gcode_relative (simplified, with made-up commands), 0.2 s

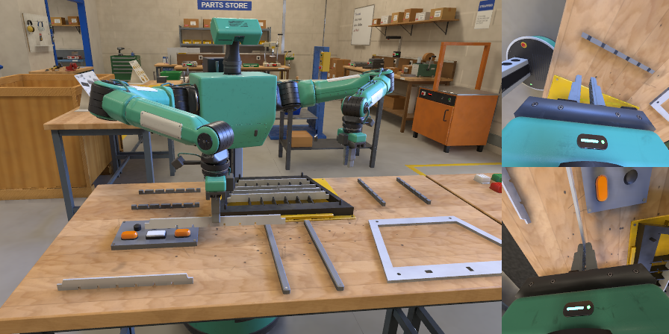R 690 -251 87, 0 -1 -100, -97 25 0, 3. L 451 320 88, 0 0 -100, 100 0 0, 16. Base. Camera 1454 -451 509, -88 34 -34, 35 94 1

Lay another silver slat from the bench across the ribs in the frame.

T1 G91 G1 X-24.1 Y40.9 Z0.0 A-0.1 B-0.3 C-0.1 S0.0
